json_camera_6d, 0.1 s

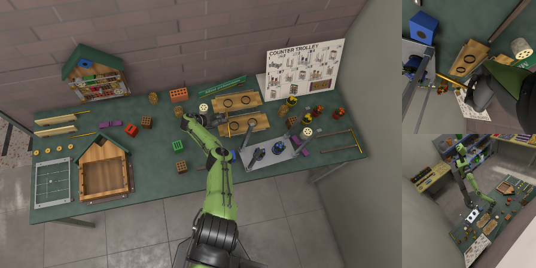R 142 -68 1337, 99 -16 -5, 5 0 100, 0, tips 17 38 105, 19 53 107, 6 44 66, -10 36 62. Base. Camera 1381, -1 -38 -92
{"arm": {"position": [0.142, -0.068, 1.337], "rotation": [0.163, 0.987, -0.006, 0.050, -0.002, 0.999], "gripper": 0.000, "thumb": [0.017, 0.038, 0.105], "index": [0.019, 0.053, 0.107], "middle": [0.006, 0.044, 0.066], "ring": [-0.010, 0.036, 0.062]}, "base": [0.000, 0.000, 0.000]}

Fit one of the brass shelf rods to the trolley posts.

{"arm": {"position": [0.165, -0.063, 1.345], "rotation": [0.264, 0.957, -0.118, 0.095, 0.096, 0.991], "gripper": 0.000, "thumb": [0.021, 0.057, 0.093], "index": [0.023, 0.034, 0.093], "middle": [0.006, 0.044, 0.066], "ring": [-0.010, 0.036, 0.061]}, "base": [0.000, 0.000, 0.000]}
